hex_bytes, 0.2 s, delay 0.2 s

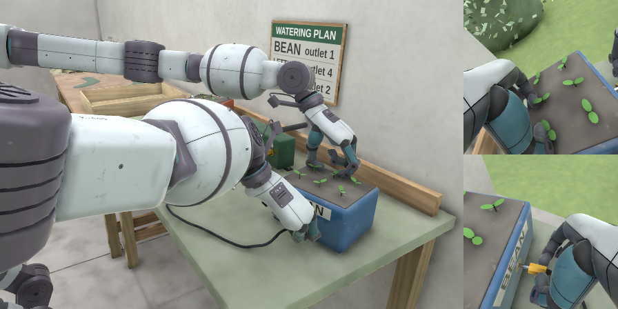R 136 446 614, 17 86 47, 63 27 -73, 3, tips 25 40 133, 28 72 136, 9 56 79. L 243 377 742, 5 100 -3, -74 6 67, 17, tips 24 -32 133, 25 -85 136, 8 -54 93. Base. Camera 1306, 0 40 92, 100 0 0

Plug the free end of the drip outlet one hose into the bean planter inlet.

85D7EE834800800800FFF8018367D780D7C97DF80080080080B7FC804800800800FF27F878C7D680C8557E480080D7CA800800800
